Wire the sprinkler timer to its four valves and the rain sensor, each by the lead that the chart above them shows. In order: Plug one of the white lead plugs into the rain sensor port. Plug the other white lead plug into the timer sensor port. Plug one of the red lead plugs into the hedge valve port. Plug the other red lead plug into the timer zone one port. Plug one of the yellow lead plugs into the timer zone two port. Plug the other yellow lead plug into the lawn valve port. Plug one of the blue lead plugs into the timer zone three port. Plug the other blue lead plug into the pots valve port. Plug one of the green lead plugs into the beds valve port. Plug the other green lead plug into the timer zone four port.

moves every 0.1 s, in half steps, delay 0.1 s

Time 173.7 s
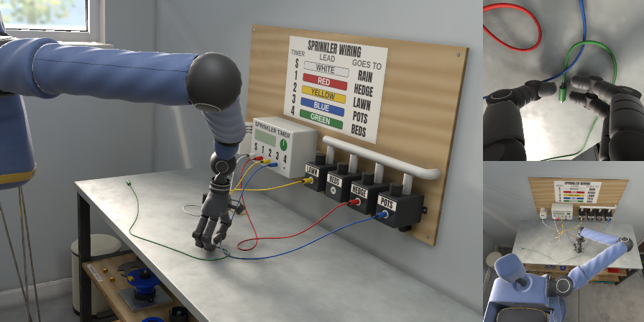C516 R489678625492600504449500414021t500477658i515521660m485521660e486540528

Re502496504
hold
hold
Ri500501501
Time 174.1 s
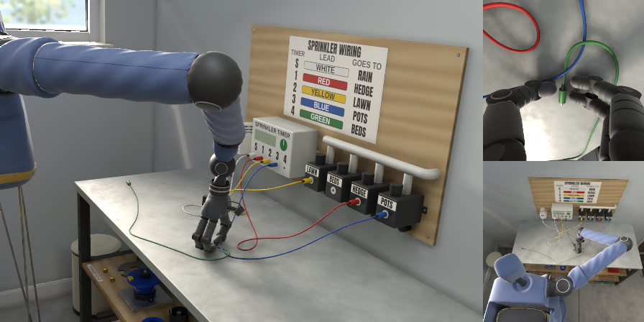C516 R489679625493600504449500414021t500477658i515520660m485521660e487539528

hold
Ri500501502
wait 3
Rt500504500i500497501m500496500
R498502501t500505500i500496501m500495500
Ri500495500m500495500
Rt500504500i500496501m500495500
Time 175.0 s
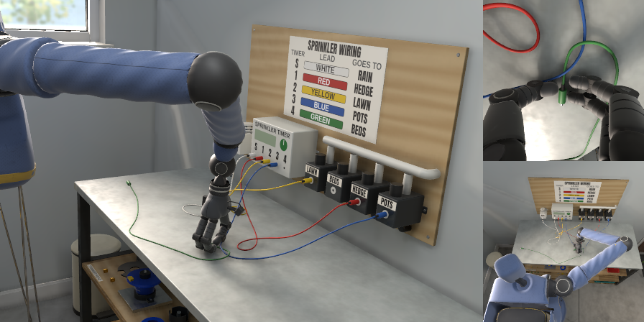C516 R489679625493600504449500414012t500482658i515517659m485516660e487539529

Ri500496501m500495500
Rt500500501i500496501m500495500
Rt500498500i500496501m500501500
Ri500496501
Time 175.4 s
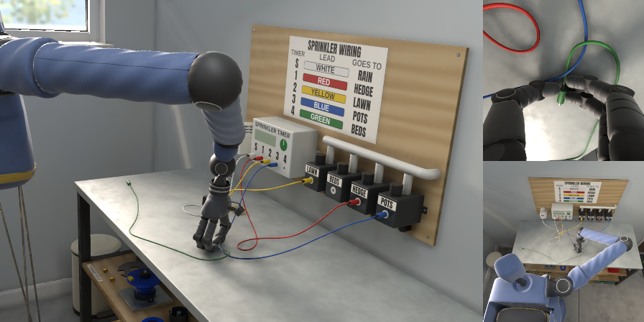C516 R489679625493600504449500414008t500483659i515512659m485513661e487539529

Ri500496501
Ri500496501
Ri500496501
Ri500496501
